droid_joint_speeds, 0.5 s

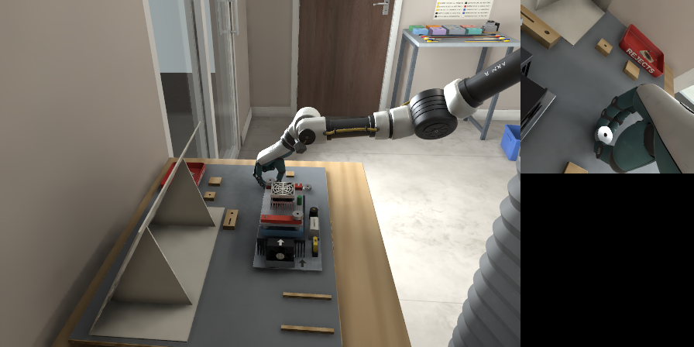R joints 24 34 54 32 -46 -2, 510 -557 847, 0 0 -100, 95 -30 0, 15, tips 15 32 124, 24 62 125, 6 63 125, -9 40 58, -21 40 53. Torso joints 453. Base. Camera 728 378 1466, -17 -84 -52, -98 21 -2

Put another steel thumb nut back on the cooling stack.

[-0.11, 0.24, 0.55, 0.25, -0.42, -0.02, 0.99, 0.000, 0.000, 0.000, 0.000, 0.000, 0.000, 0.000, 0.000, 0.000, 0.000, 0.000, 0.000, -0.001, 0.002, -0.001, 0.000, 0.000, 0.000, 0.000]
